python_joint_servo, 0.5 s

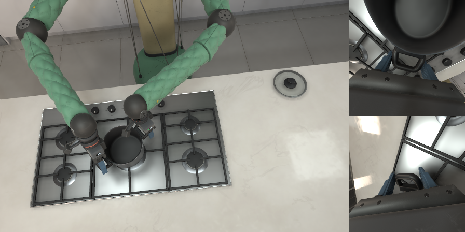R joints 82 31 -84 63 -111 63 -89, 1101 -259 111, 47 3 -88, -73 -55 -41, 61. L joints 81 9 -81 60 78 -92 -3, 963 -72 107, 1 1 -100, -80 -60 -1, 68. Torso joints 763. Camera 1399 56 1123, -43 0 -90, 10 99 -5
right.servo_j([1.427, 0.549, -1.466, 1.104, -1.945, 1.102, -1.546])
right.gripper.move(0.061)
left.servo_j([1.419, 0.156, -1.417, 1.056, 1.358, -1.605, -0.048])
left.gripper.move(0.068)
torso.move(0.763)

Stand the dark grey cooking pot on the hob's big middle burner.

right.servo_j([1.430, 0.535, -1.477, 1.095, -1.946, 1.132, -1.527])
right.gripper.move(0.108)
left.servo_j([1.415, 0.148, -1.416, 1.046, 1.362, -1.599, -0.058])
left.gripper.move(0.108)
